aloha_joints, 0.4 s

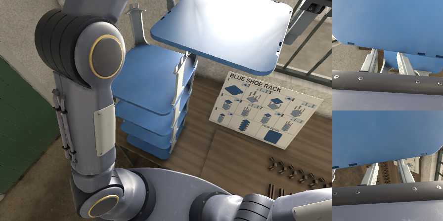R joints -60 16 -42 56 -13 108 -59, 414 -171 644, 18 -2 -98, 94 -30 17, 38. L joints -40 36 -26 28 -2 115 -91, 494 92 644, 15 -8 -98, -94 28 -17, 39. Torso joints 574. Base. Camera 41 15 834, 53 12 -84, 22 -98 0
[-0.701, 0.622, -0.459, 0.496, -0.042, 2.010, -1.584, 0.35, -1.051, 0.277, -0.728, 0.982, -0.234, 1.892, -1.036, 0.35, 0.574, 0.000, 0.000, 0.000]

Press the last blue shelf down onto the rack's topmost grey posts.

[-0.704, 0.621, -0.451, 0.497, -0.026, 2.012, -1.574, 0.35, -1.052, 0.276, -0.723, 0.984, -0.216, 1.884, -1.029, 0.35, 0.574, 0.006, 0.011, 0.048]
